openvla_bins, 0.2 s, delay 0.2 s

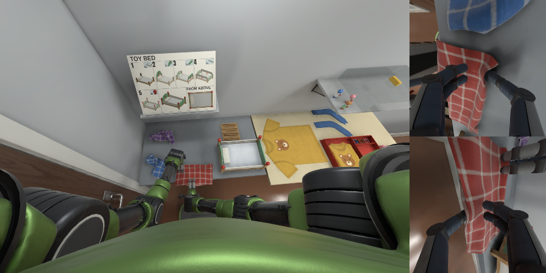R -84 322 1021, -5 -45 89, -4 -89 -45, 18, tips 0 -18 145, 12 17 147, -12 17 147. L -166 220 1057, 2 71 70, -6 -70 71, 36, tips 0 28 146, 12 -26 147, -12 -26 147. Base. Camera 1063, 0 -47 -88

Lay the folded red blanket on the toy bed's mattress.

128 130 129 128 128 128 7 128 130 128 128 126 128 128 126 128 128 126 126 130 127 129 108 128 128 128 128 129 128 128 128 128 128 128 128
